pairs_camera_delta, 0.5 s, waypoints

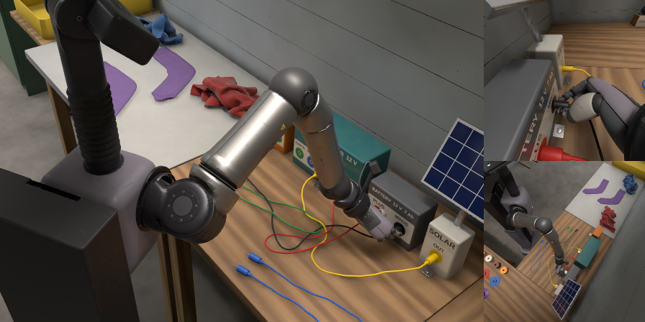R 357 158 1264, 61 25 75, 39 73 -56, 0, tips 5 33 102, 13 53 107, 6 38 53, -8 36 47. Base. Camera 974, 0 -78 -63

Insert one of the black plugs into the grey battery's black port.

position x=-11 y=-7 z=-19 rotation rx=-3.8 ry=-2.4 rz=-5.8 grip=+38 thumb thumb_x=+11 thumb_y=-32 thumb_z=+1 index index_x=+0 index_y=+16 index_z=-1 middle middle_x=-1 middle_y=-1 middle_z=+9 ring ring_x=+0 ring_y=-2 ring_z=+10 | base forward=+0 left=+0 turn_left=+0.0
